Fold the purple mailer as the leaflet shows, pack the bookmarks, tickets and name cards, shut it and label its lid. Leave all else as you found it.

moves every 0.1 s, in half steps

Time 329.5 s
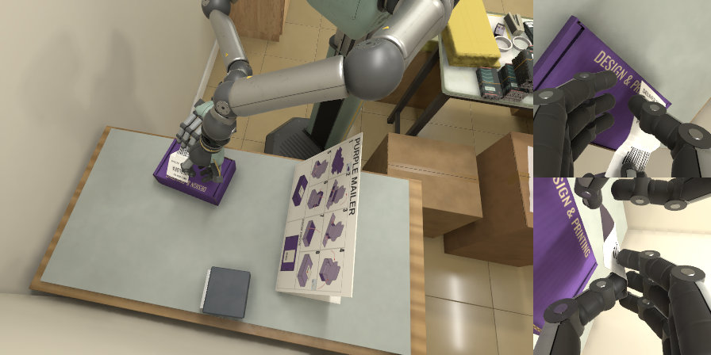C566 R448697360439533428484406470000t500495644i523505645m500509646r477503645e463677487 L457701338464593488412462471011t500515644i523486646m500486646r477486647e550597342

hold
hold
R500498502
R499498504 L499500504
hold
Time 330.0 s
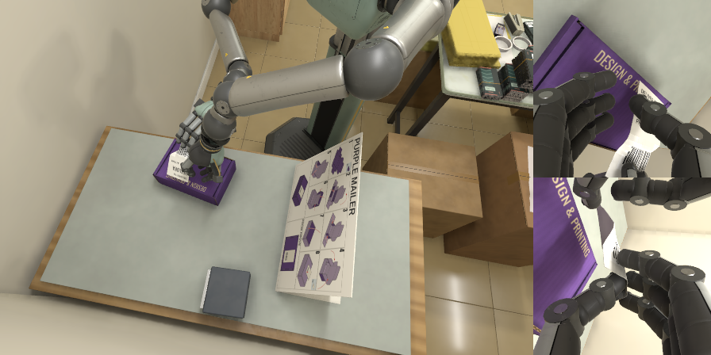C566 R448697360439533428484406470000t500495644i523505645m500509646r477503645e463676487 L457701338464593488412462470012t500516645i523486646m500486646r477486647e550598342

hold
hold
R501518504 L497500503500504498500
R501538504 L491502504500506498500
R502540510502500500500 L487504505500508500500
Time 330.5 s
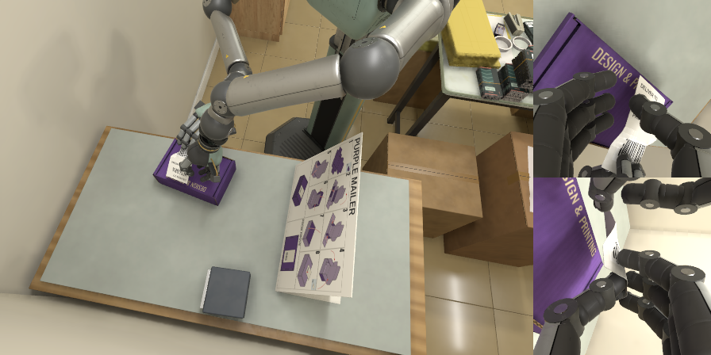C566 R448701361439533428484406470000t500495644i523505645m500509646r477503645e464678487 L456701339465593489411463473013t500516645i523486646m500486646r477486647e548598343

R506530515504500499500 L487504505500508500500
R508528517506500499500 L489502505500508498500
R508528517507500496500 L489502507500508498500e485514508
R508528517509500496500 L489504505500508500500e488522503
R506528515511500495500 L489506505502508500500e485522506
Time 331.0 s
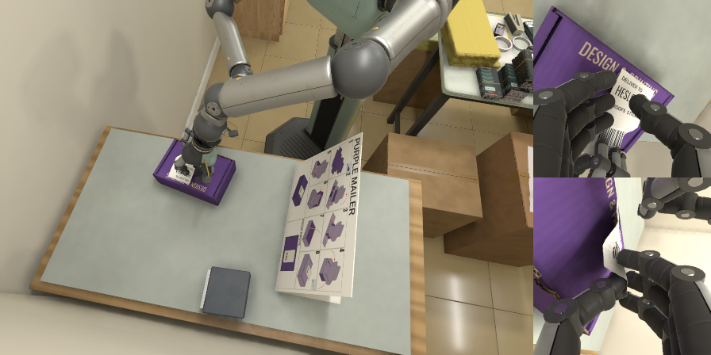C566 R449710365440539430481408465000t500495644i523505645m500509646r477503645e466680490 L452703340465593492409464480013t500516645i523486646m500486646r477486647e545601345

R505526511513500495500 L489504505500506498500e485520508
R504522507513500495500t500503499m500493497 L489504507500506498500e486514510
R503512505510500498500t500501500m500497499 L489502507500508500500
R503502503t500499500m500499500 L488502503500508500500
R500494502i500501500m500501500r500501500 L487504505500508498500
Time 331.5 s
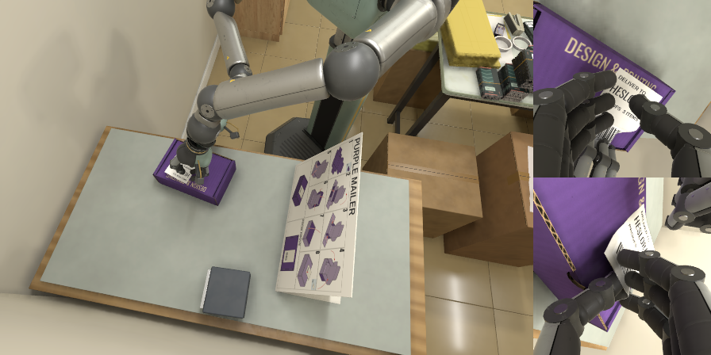C566 R450715367441547434479413456000t500494645i523505645m500510647r477503645e467680491 L449704341466594495407465486013t500516645i523486646m500486646r477486647e542603347

R500492500i500502500 L489504505500508498500
Rt500499499m500501500r500502500 L495502503
Rt500497499i500504500m500503499r500504500
Rt500491500i500507501m500506500r500508501 L503498503
Rt500489500m500505500r500508501
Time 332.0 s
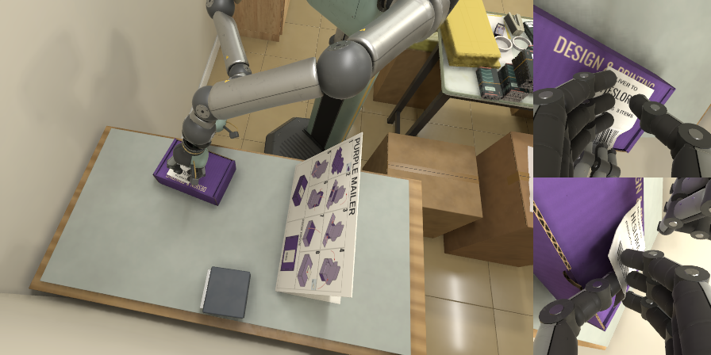C566 R450714367441547434478413456004t500491644i523509645m500513646r477507645e466680491 L447705342466594496407466489013t500516645i523486646m500486646r477486647e540604348

Rt500489500m500503500r500506501
R502498501t500492500i500502501m500499500r500504501
Rt500494501
hold
hold
